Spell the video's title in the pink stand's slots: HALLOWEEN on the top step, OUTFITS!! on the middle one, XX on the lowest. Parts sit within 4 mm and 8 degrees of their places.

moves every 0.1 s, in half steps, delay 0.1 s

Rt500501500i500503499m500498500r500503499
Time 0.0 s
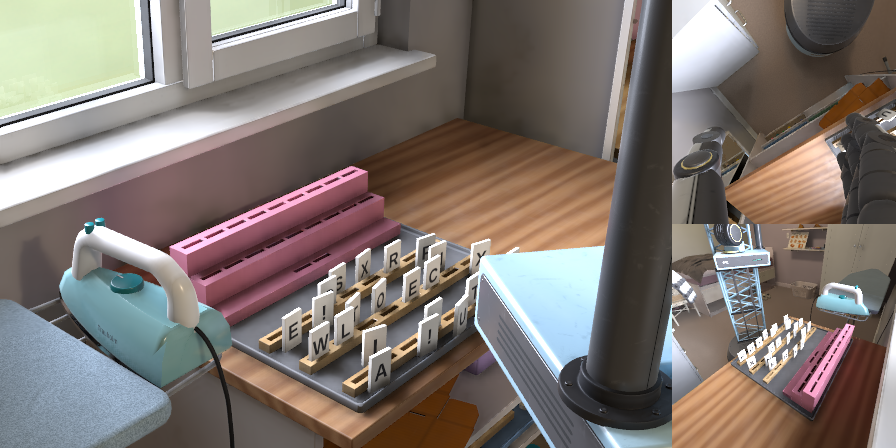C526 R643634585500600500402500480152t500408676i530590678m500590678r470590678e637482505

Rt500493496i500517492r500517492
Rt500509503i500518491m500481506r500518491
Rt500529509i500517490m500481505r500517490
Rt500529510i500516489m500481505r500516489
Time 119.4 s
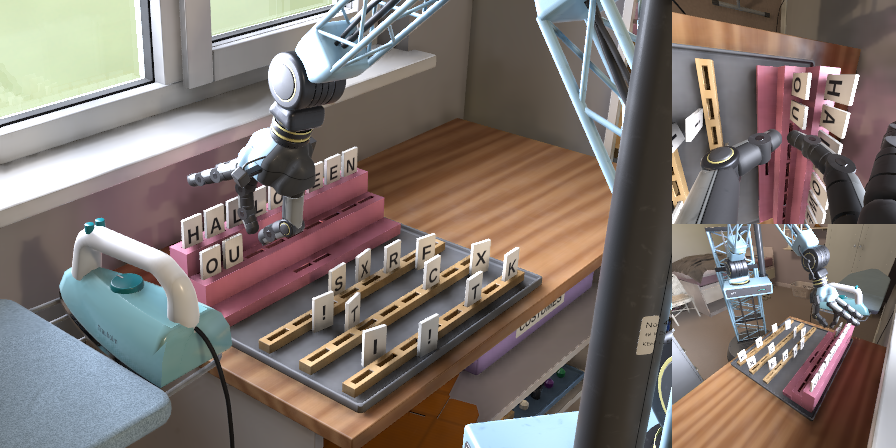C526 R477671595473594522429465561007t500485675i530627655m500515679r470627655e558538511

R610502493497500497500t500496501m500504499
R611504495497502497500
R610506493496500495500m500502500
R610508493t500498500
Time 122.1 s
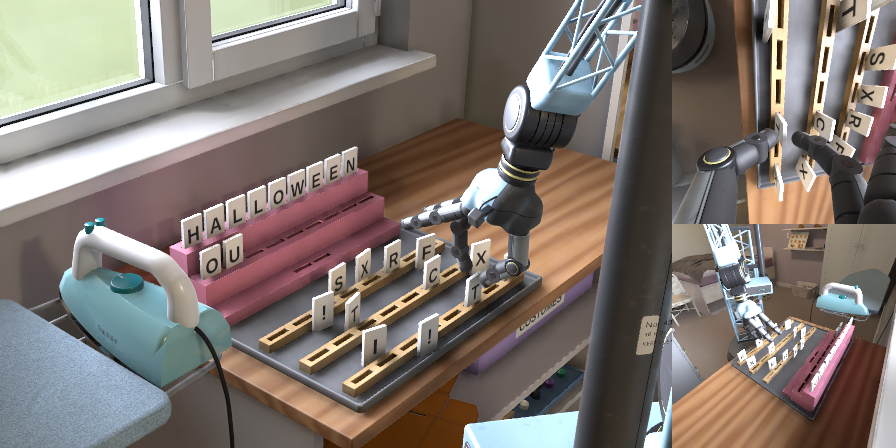C526 R560686590479596518427472563018t500479676i530627655m500521678r470627655e602529510

R500516500
R500508500
hold
hold
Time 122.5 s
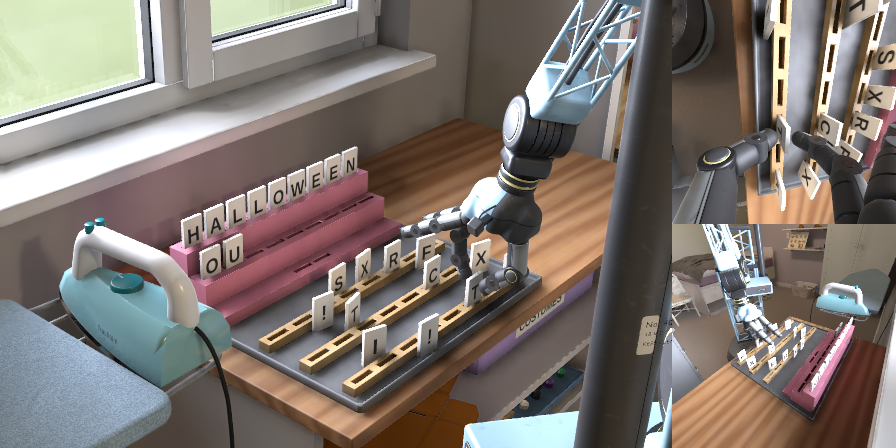C526 R560689591479596518427472563018t500479676i530627655m500521678r470627655e602531513

hold
Rt500512498m500493499
hold
Rm500493499
Rt500505499m500492499
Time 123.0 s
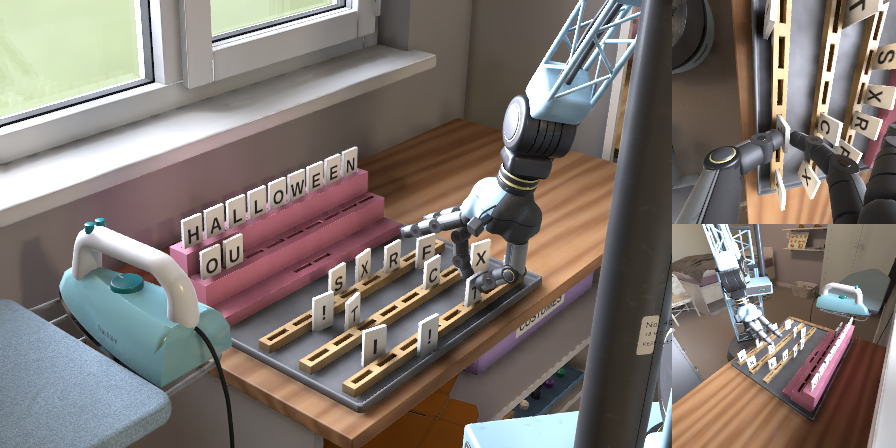C526 R560689591479596518427472563005t500488675i530627655m500516678r470627655e602531513

Rt500507498m500493499
Rt500509497m500492499
Rt500511496m500491498
Rt500512496m500490497
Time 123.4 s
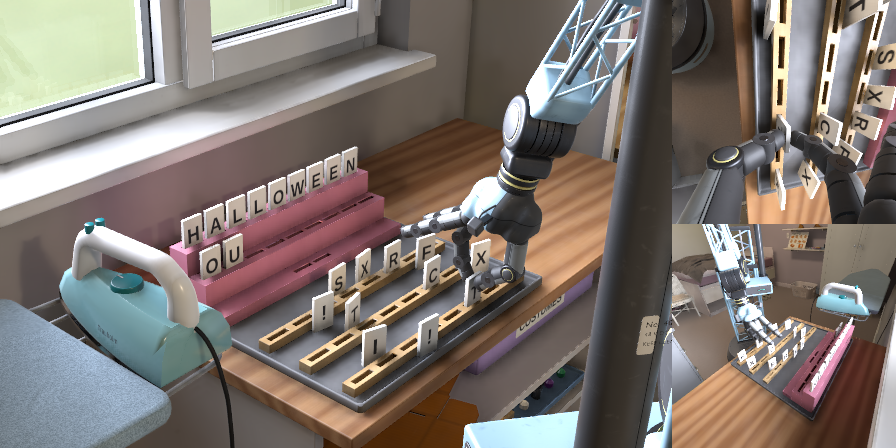C526 R560688591479596518427472563002t500490675i530627655m500515679r470627655e602531513

hold
Rt500511495
hold
hold
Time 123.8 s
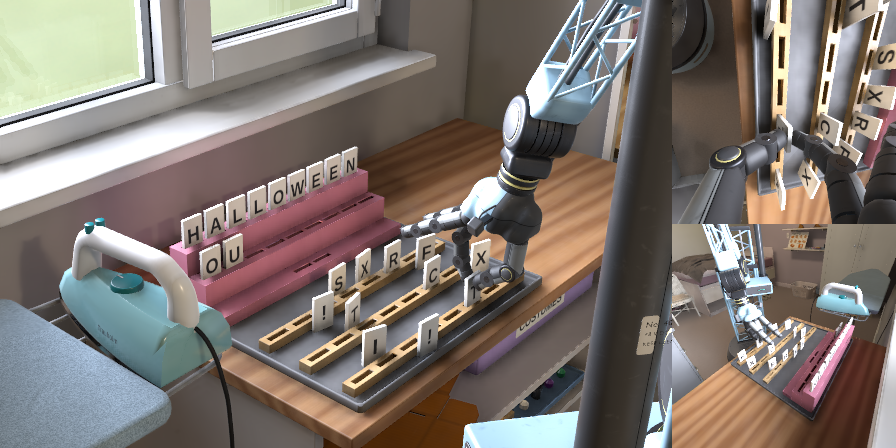C526 R560689591479596518427472563002t500492675i530627655m500517680r470627655e602531513

R498484501499500498500
R494466500
R470450502
R444448506
R416456511502498504500
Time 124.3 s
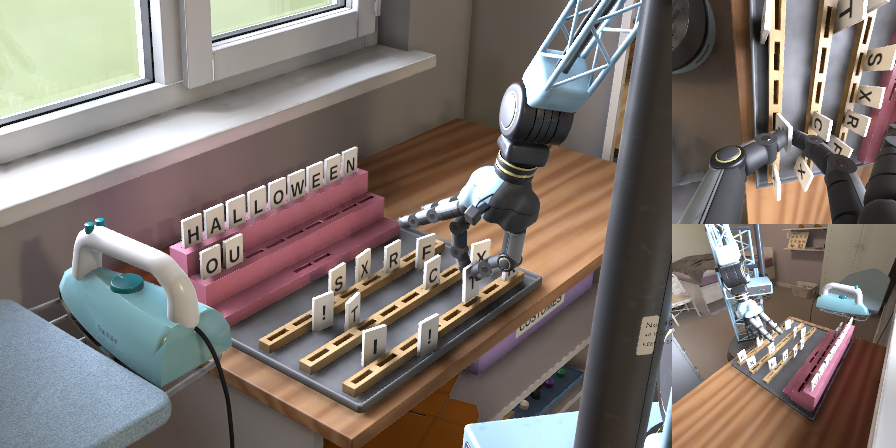C526 R557683591480596518427473563002t500492675i530627655m500517680r470627655e600528510

R397468513503498507500
R391476513505500511500
R387478515505500513500
R387482515505500513500
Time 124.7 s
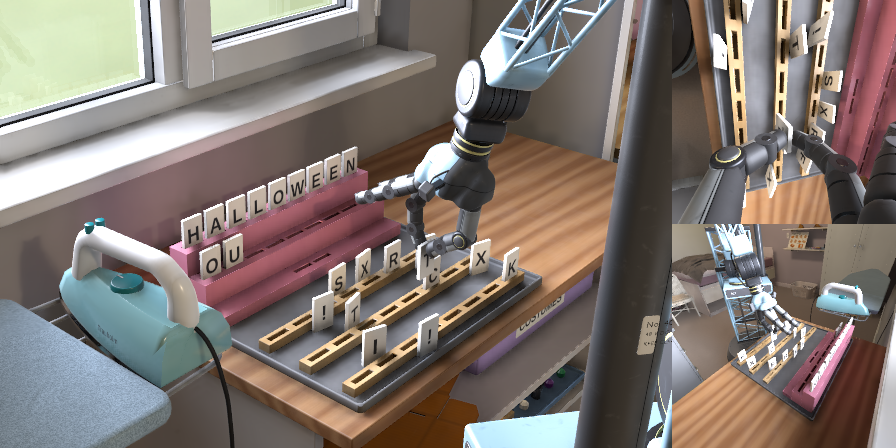C526 R538675593475595519428469562002t500492675i530627655m500517680r470627655e593528508

R389484514506500515500
R387486515508500514500
R388486517508500514500
R386490517506498515500
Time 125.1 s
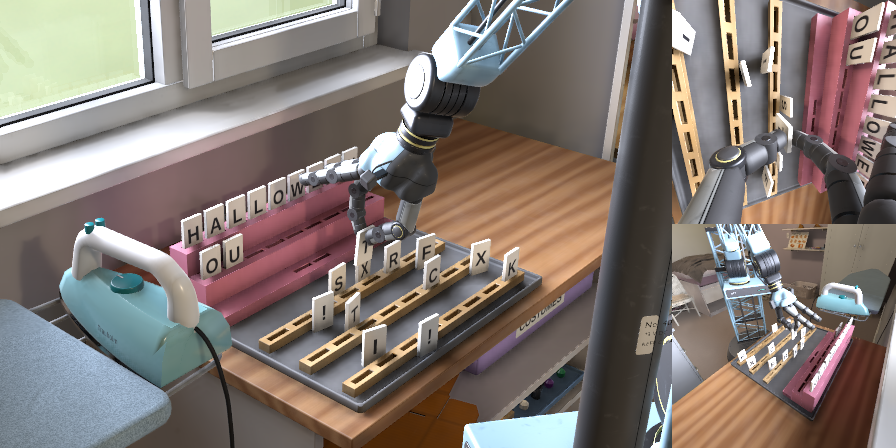C526 R514672596467592523431460561002t500492675i530627655m500517680r470627655e586530511

R388494517505500513500
R393498519504500509500
R394500521503500507500
R411506520
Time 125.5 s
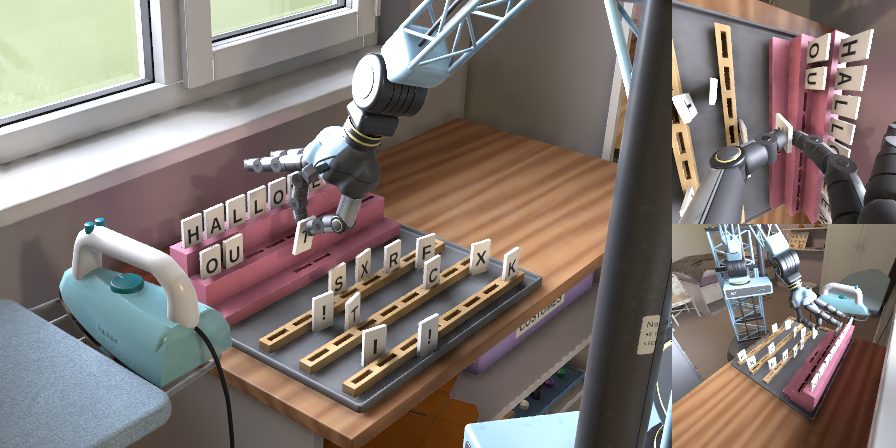C526 R491670600460588526434453559002t500492675i530627655m500517680r470627655e577535516

R432508518
R455512512
R476514510
hold
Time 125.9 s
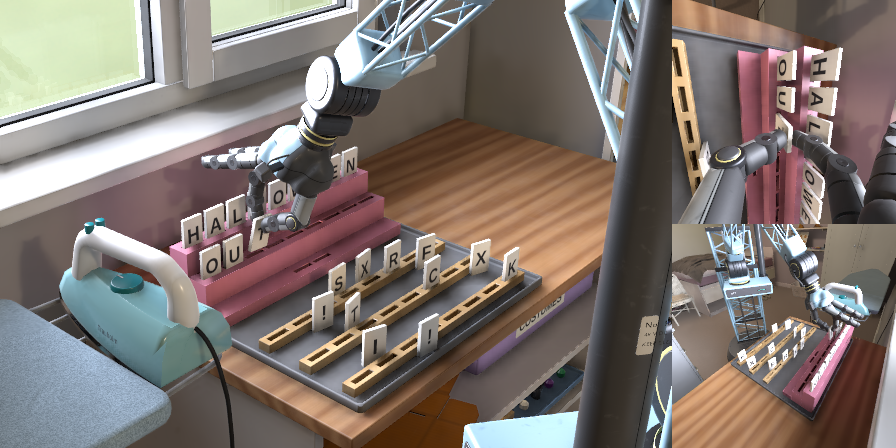C526 R476672604459587526435452559002t500492675i530627655m500517680r470627655e567540519

R498502501
hold
hold
hold
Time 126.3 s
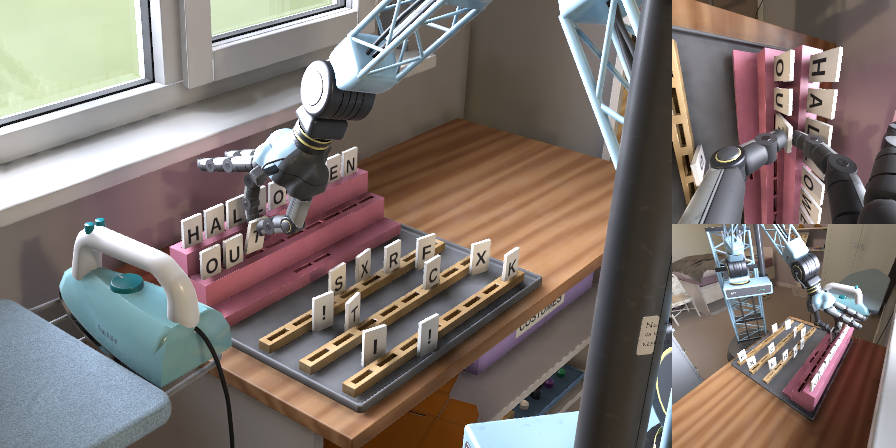C526 R474673604458587526435451559002t500492675i530627655m500517680r470627655e566541520

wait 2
R503500501502500499500
R503502503503500501500
R504504505
R504508505
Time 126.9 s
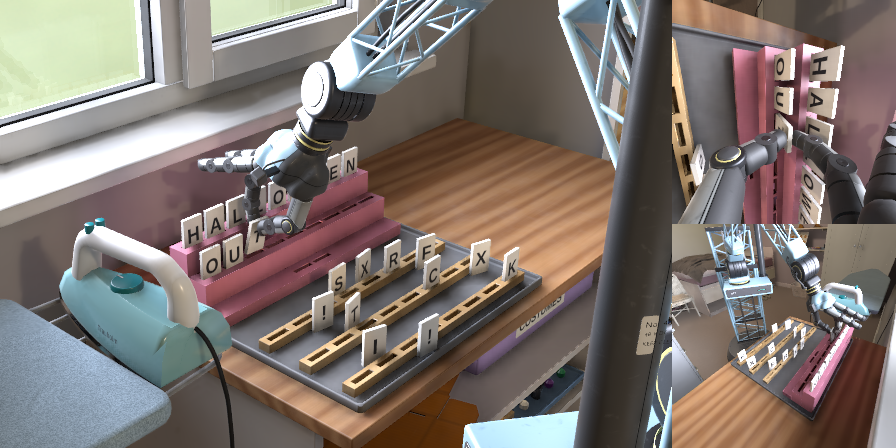C526 R475673605458587527435451558002t500492675i530627655m500517680r470627655e566541520

R503510503
R501510502499500498500
R499508503498500496500
R494508502498500490500e462504488
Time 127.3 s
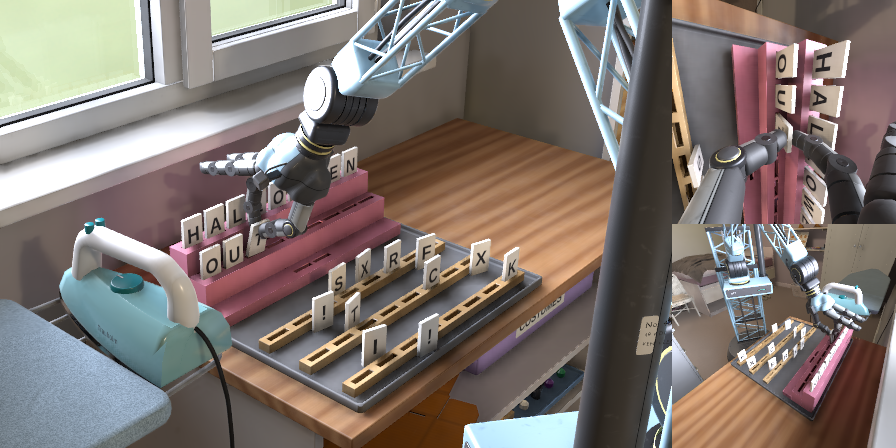C526 R475675605458587527435451558002t500492675i530627655m500517680r470627655e566542521

R492508501499502487500e448504479
R488506498501502487500
R493506499502502488500
hold
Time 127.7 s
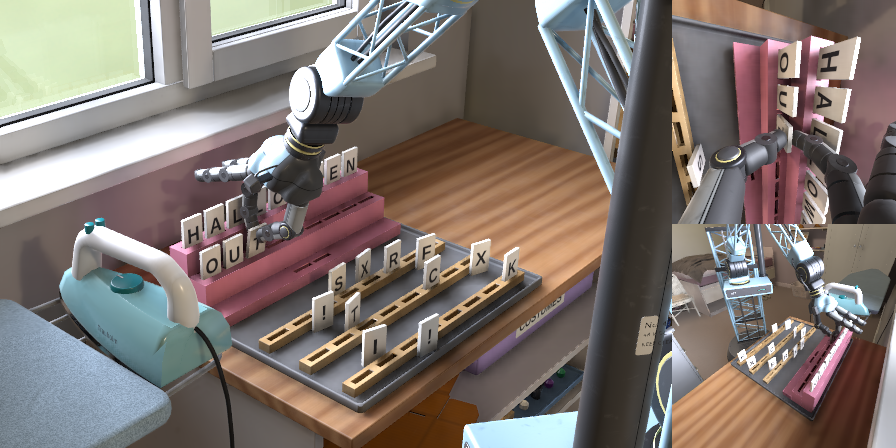C526 R474677606465590527432456559001t500492675i530627655m500517680r470627655e558543519

hold
R502500499501500497500
hold
hold
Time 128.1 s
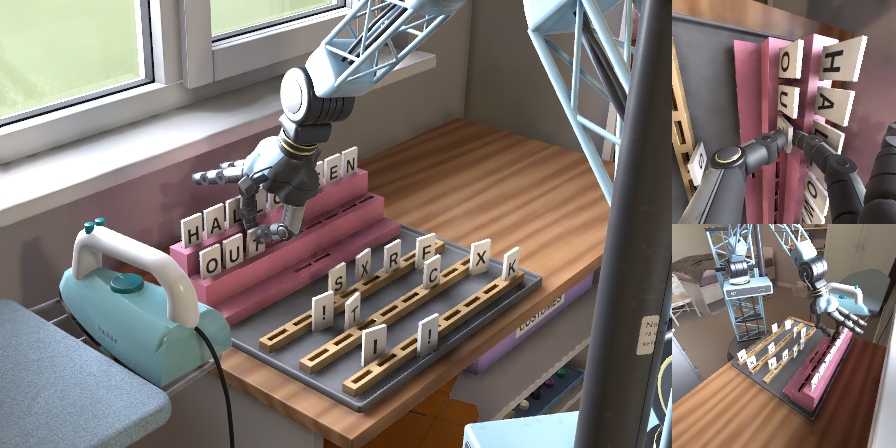C526 R474677606468591527431458559002t500492675i530627655m500517680r470627655e554544517

Rt500490500m500503500
Rt500492499m500505500
Rt500493498m500505500
Rt500494500
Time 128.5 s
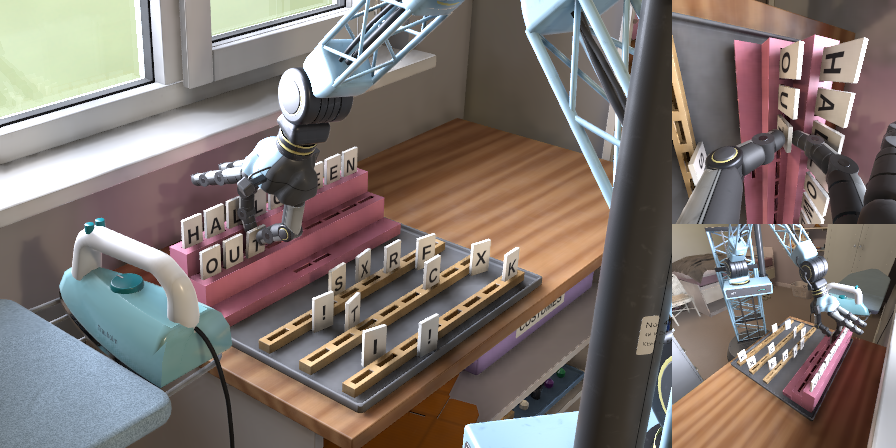C526 R473677605468591527431458559009t500487674i530627655m500519680r470627655e554544517

Rt500495501m500500499
Rt500496502
Rt500497502
Rm500499499
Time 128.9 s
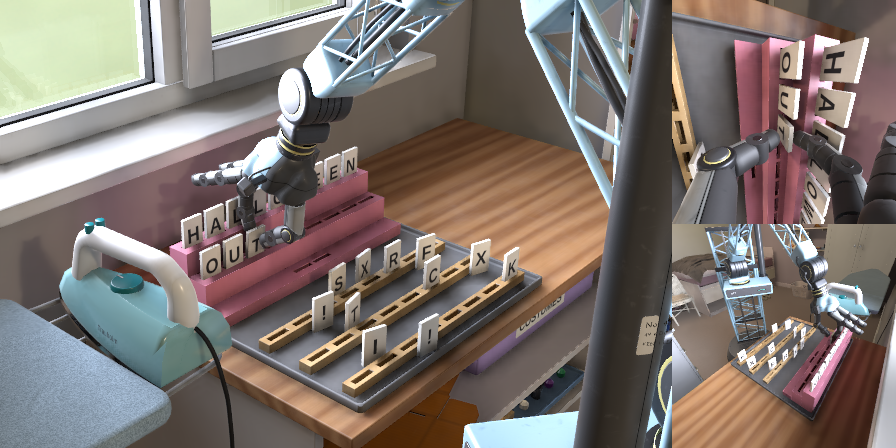C526 R473677605468591527431458559016t500482674i530627655m500521679r470627655e554544517

hold
hold
R500484500
R505470502
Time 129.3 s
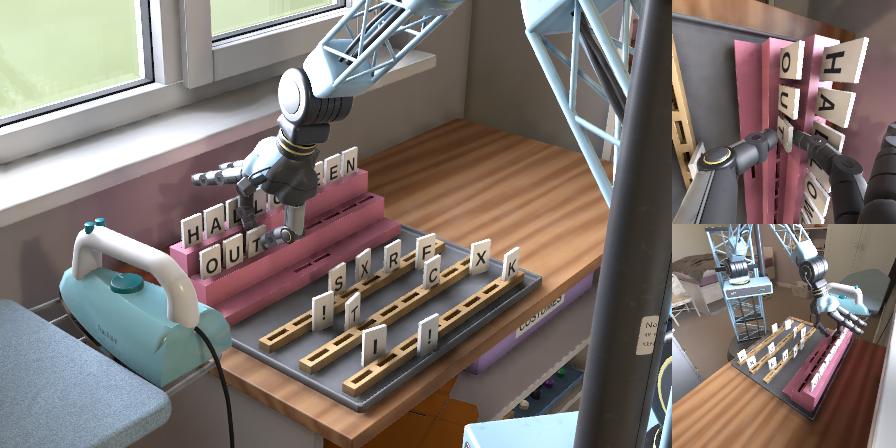C526 R473677605468591527431458559017t500480676i530627655m500520678r470627655e554544517

R532466510
R566474518498502501500
R591486527497506499500
R602494531497508497500
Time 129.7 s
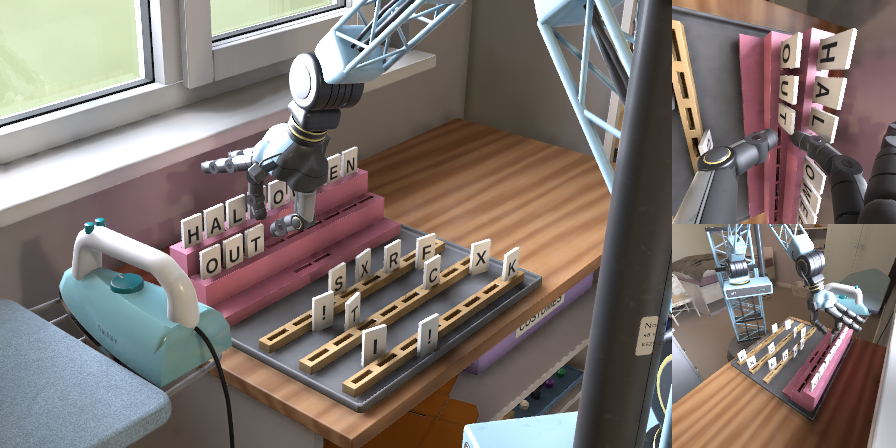C526 R480672607469591527431458559017t500480676i530627655m500520678r470627655e559540515

R606506531493512494500
R607510533491514493500
R606510531492516492500
R606512531492516490500
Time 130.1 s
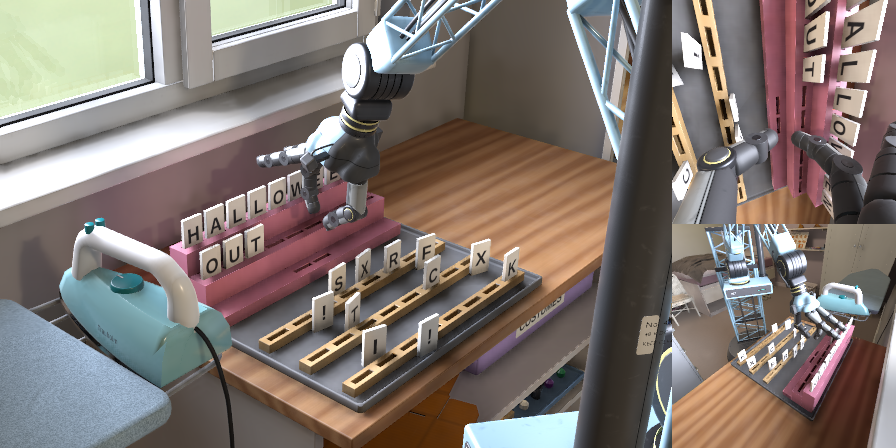C526 R501672614473593526435463566017t500480676i530627655m500520678r470627655e568538517

R606514531492516492500
R606518531492514492500
R602520531495512493500
R594522528496508495500
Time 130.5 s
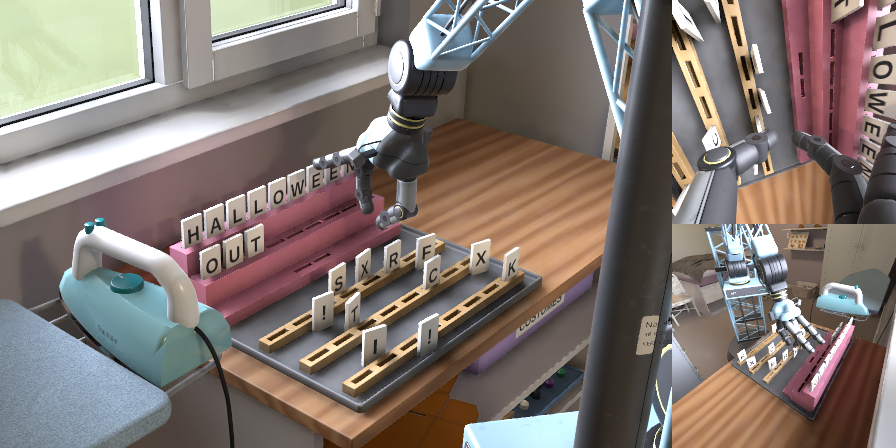C526 R523675620481595524441470575017t500480676i530627655m500520678r470627655e574539520

R581522523
R564522519
R540520512
R522518506
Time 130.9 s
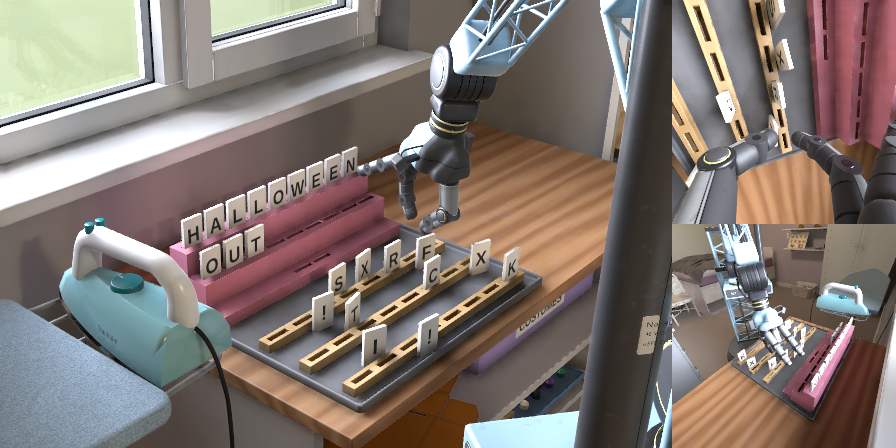C526 R540679625483596522443472577017t500480676i530627655m500520678r470627655e581541524

hold
R502504499
hold
hold
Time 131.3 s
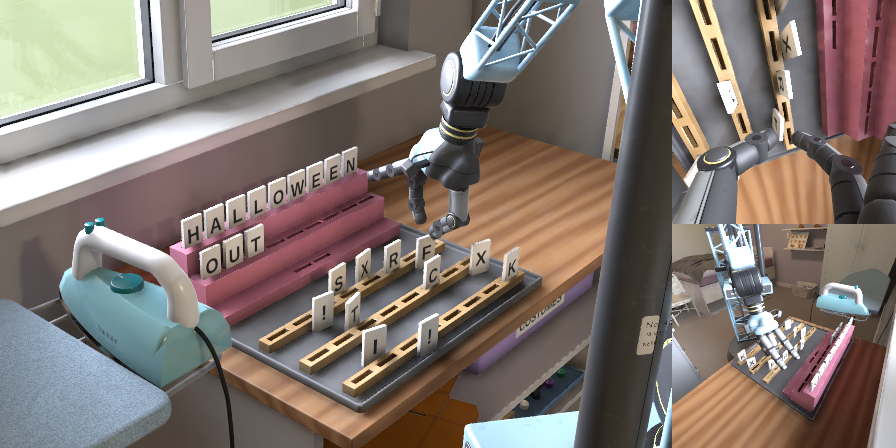C526 R543682626484596522443472577017t500480676i530627655m500520678r470627655e582542526

hold
R500510500
R500520500500502500500
R500530500
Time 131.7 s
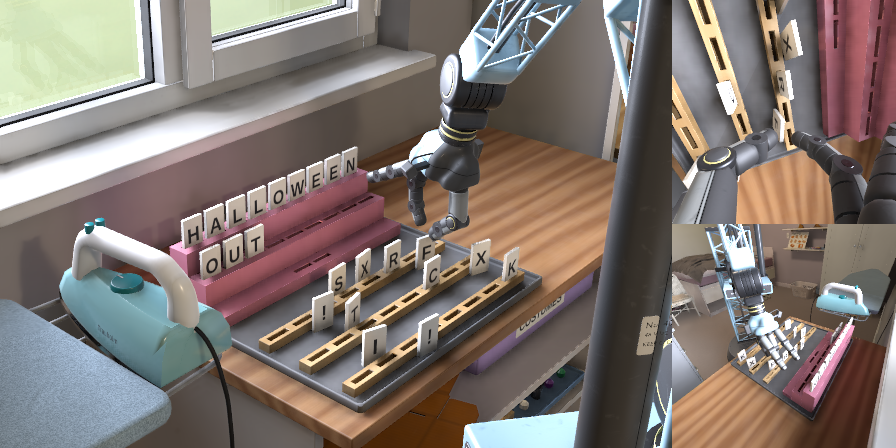C526 R543683626484596522443472577017t500480676i530627655m500520678r470627655e582542526

R498530501
R500526500
R500518500
hold
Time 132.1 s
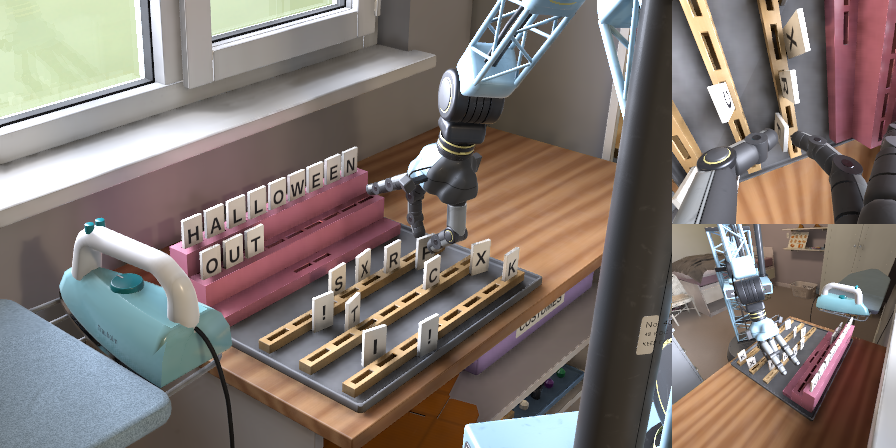C526 R543689626484596522444472578017t500480676i530627655m500520678r470627655e581545529

hold
hold
Rt500512498m500493499
hold
Rm500493499
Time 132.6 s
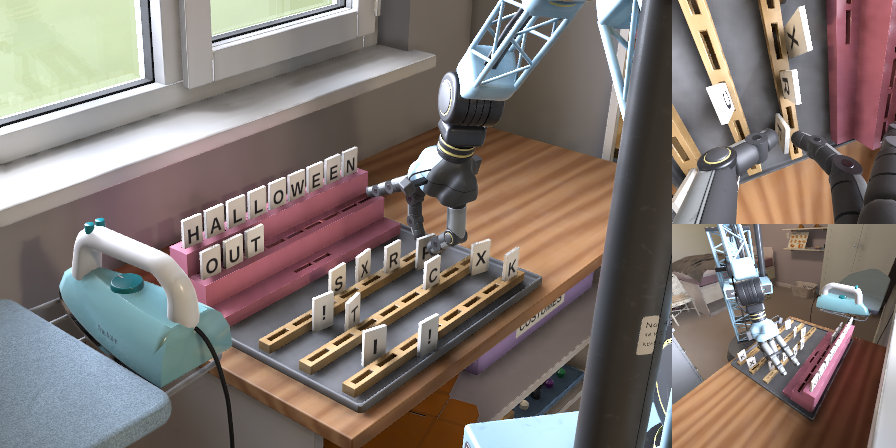C526 R543689626484596523444472578014t500482675i530627655m500519678r470627655e581545530

Rt500505499m500493499
Rt500507498m500493499
Rt500509497m500493499
Rt500511496m500492498
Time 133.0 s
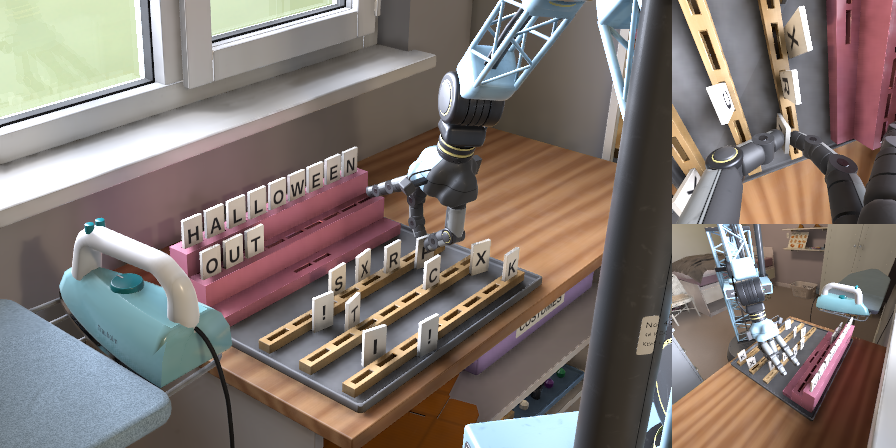C526 R543689626484596523444472578003t500489675i530627655m500515678r470627655e581545529

Rt500512496m500490497
Rm500490497
hold
hold
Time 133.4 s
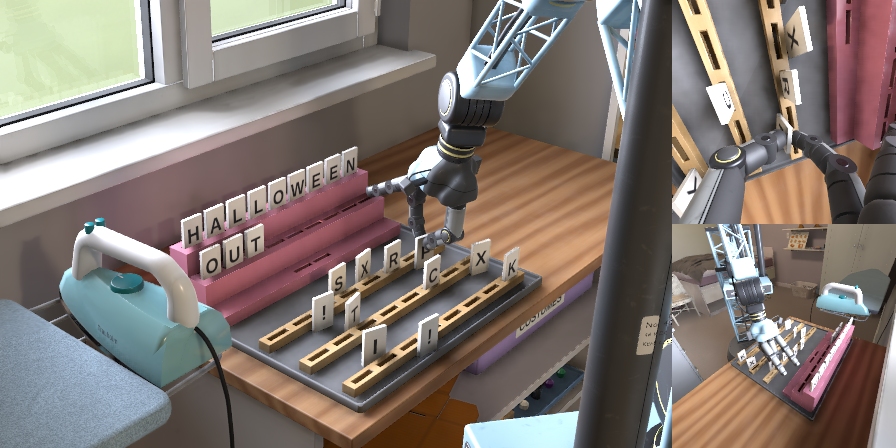C526 R543689626484596523444472578002t500492675i530627655m500517680r470627655e581545529

R500484500
R499464498501502502500
R495434498
R487416495501498502500
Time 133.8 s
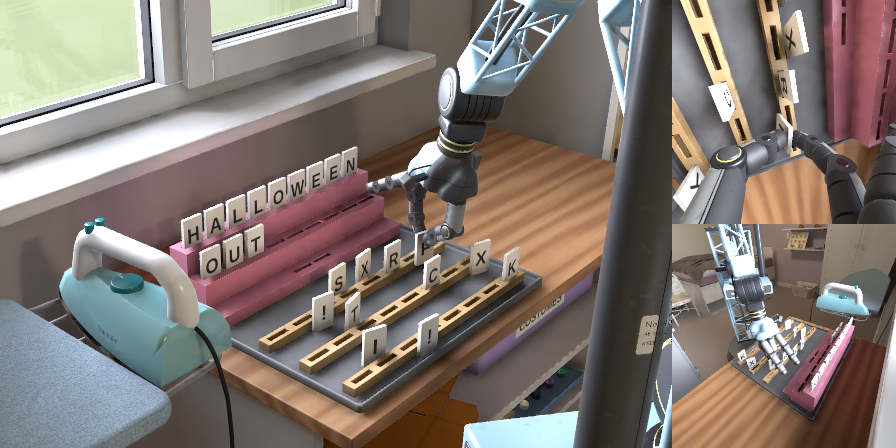C526 R543686626484596523444472578002t500492675i530627655m500517680r470627655e581543528

R461414490502494504500
R436424481504490509500
R411444474507486512500e493476468
R403464471507484512500
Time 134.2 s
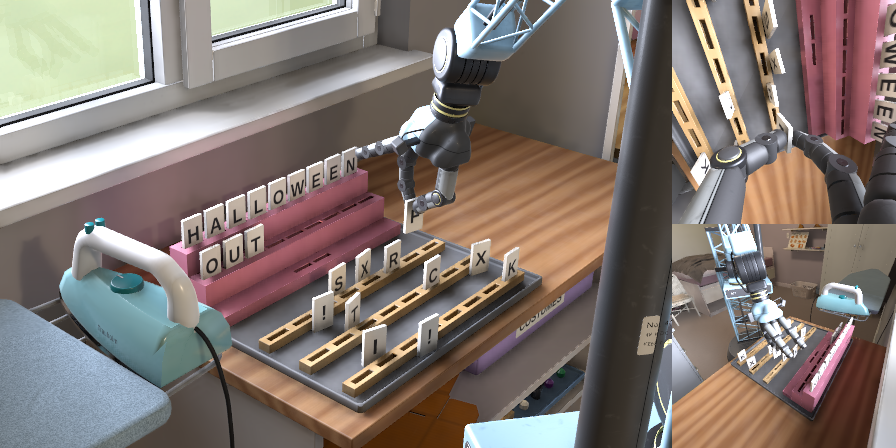C526 R535670624480595524442469576002t500492675i530627655m500517680r470627655e582536520

R394482470508484514500
R393494473509484516500
R392502476509484516500
R392508476506484515500
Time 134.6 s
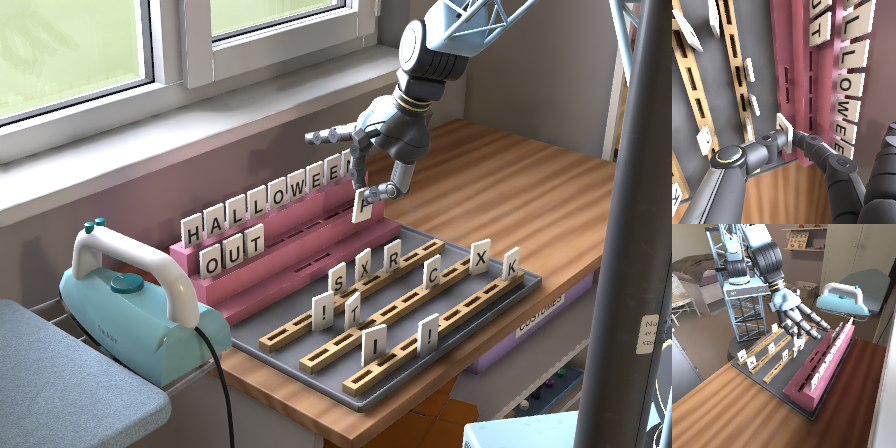C526 R514665618468591527438459567002t500492675i530627655m500517680r470627655e581535517

R395516481505488511500
R402520484503492507500
R414524491502496506500
R434526497
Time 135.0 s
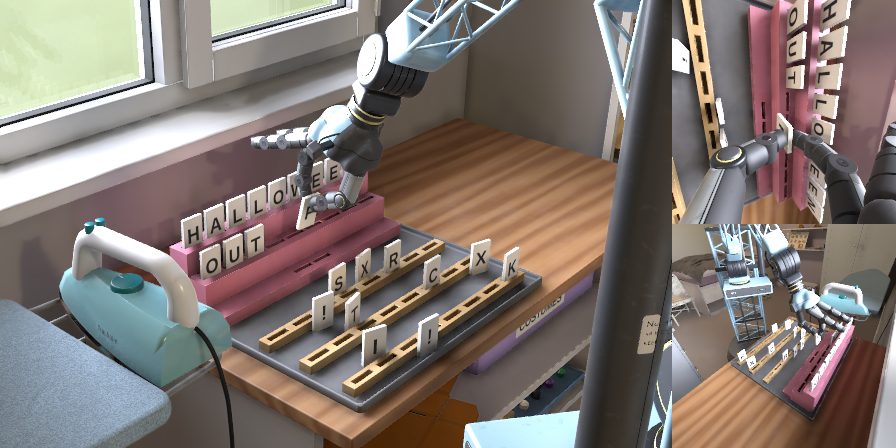C526 R493667614459587527435452559002t500492675i530627655m500517680r470627655e576538520

R460522504
R478518505
hold
hold
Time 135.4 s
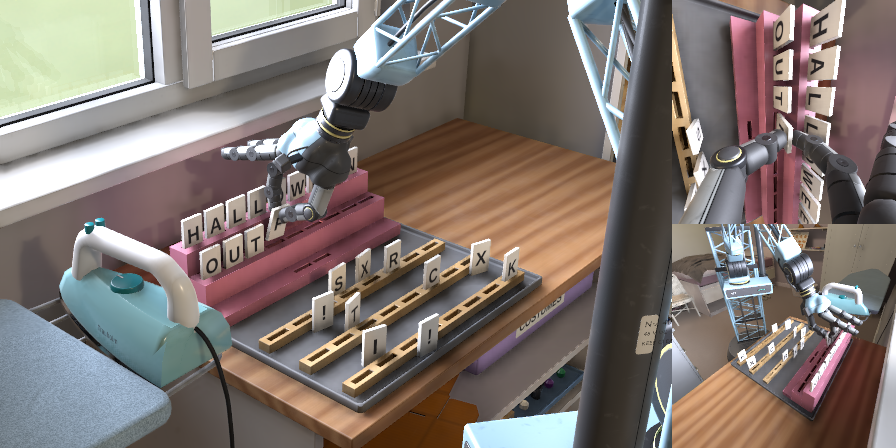C526 R483672614458587527436451559002t500492675i530627655m500517680r470627655e569543523

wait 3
R500500500
hold
hold
R500502500499500498500
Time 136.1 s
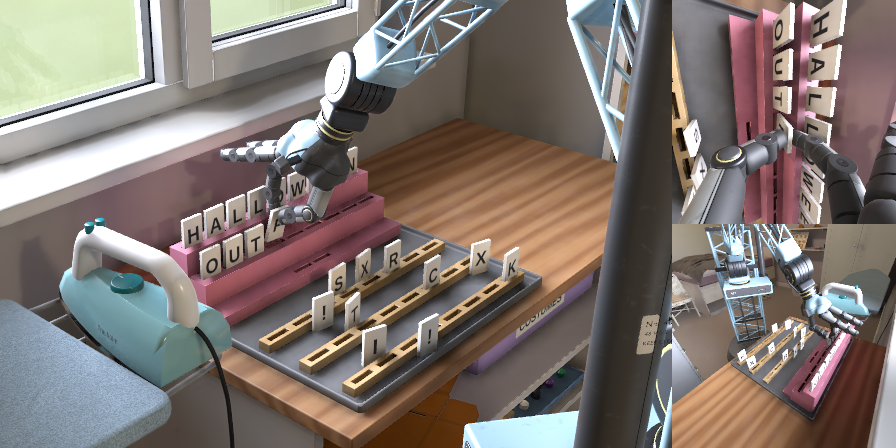C526 R483672614458587527436451559002t500492675i530627655m500517680r470627655e569543524

R501504502498498496500
R501508502498498494500
R503510501
R501510502
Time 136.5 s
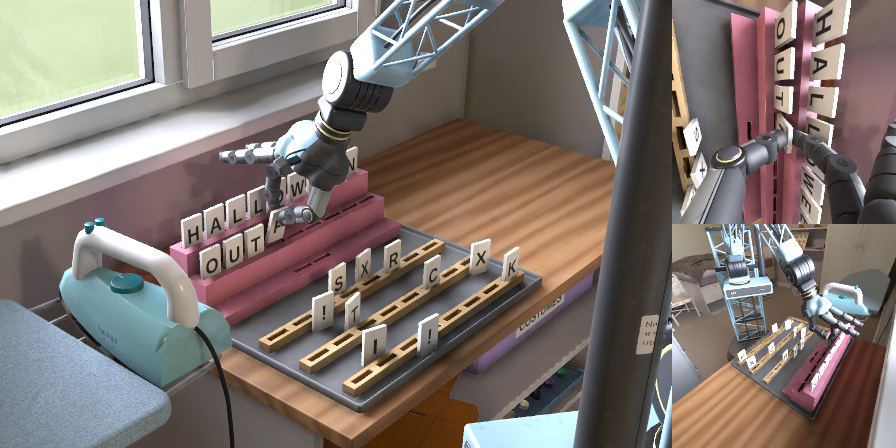C526 R483673614460588526434453559002t500492675i530627655m500517680r470627655e568544524

R501510502
R499510503498500496500
R494508502498502490500
R492508501499502487500
